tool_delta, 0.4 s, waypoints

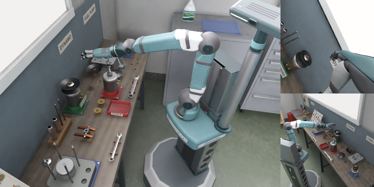R -232 684 968, -43 83 35, -90 -43 -8, 96, tips 15 -28 114, 21 121 114, 4 122 116. Base. Camera 986, 1 68 73, 100 -1 0

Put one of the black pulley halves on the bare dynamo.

R386405582523480510500t500500500i500500500m500500500 B500500500
